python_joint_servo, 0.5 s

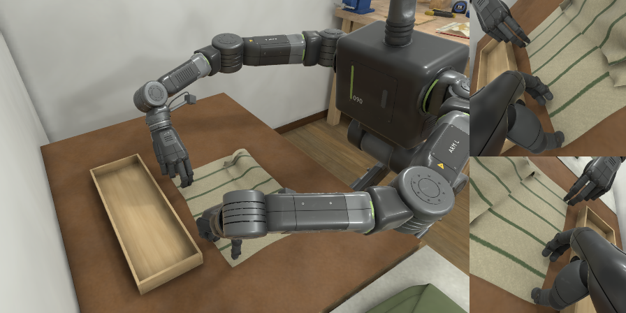R joints 102 25 -99 50 133 -71 -74, 637 -138 33, 0 0 -100, 0 100 0, 50, tips 15 14 125, 24 79 125, 6 79 125, -10 40 66, -21 39 59. L joints 90 22 -68 48 105 -82 -67, 638 121 29, -1 0 -100, 0 100 0, 51, tips 15 -14 125, 23 -80 125, 6 -80 126, -10 -40 66, -22 -39 60. Torso joints 175. Base. Camera 843 542 619, -38 -70 -60, -87 50 -3
right.servo_j([1.788, 0.444, -1.735, 0.868, 2.314, -1.248, -1.287])
right.gripper.move(0.050)
right.move_thumb(0.015, 0.014, 0.125)
right.move_index(0.024, 0.079, 0.125)
right.move_middle(0.006, 0.079, 0.125)
right.move_ring(-0.010, 0.040, 0.066)
right.move_little(-0.021, 0.039, 0.059)
left.servo_j([1.565, 0.381, -1.180, 0.840, 1.827, -1.437, -1.172])
left.gripper.move(0.051)
left.move_thumb(0.015, -0.014, 0.125)
left.move_index(0.023, -0.080, 0.125)
left.move_middle(0.006, -0.080, 0.126)
left.move_ring(-0.010, -0.040, 0.066)
left.move_little(-0.022, -0.039, 0.060)
torso.move(0.175)
base.move(0.000, 0.000, 0.000)

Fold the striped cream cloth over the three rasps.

right.servo_j([1.768, 0.441, -1.729, 0.845, 2.310, -1.254, -1.315])
right.move_thumb(0.015, 0.014, 0.124)
right.move_ring(-0.010, 0.040, 0.065)
left.servo_j([1.549, 0.401, -1.183, 0.887, 1.813, -1.410, -1.150])
left.move_thumb(0.015, -0.013, 0.124)
left.move_index(0.023, -0.081, 0.125)
left.move_ring(-0.010, -0.040, 0.065)
left.move_little(-0.021, -0.040, 0.059)
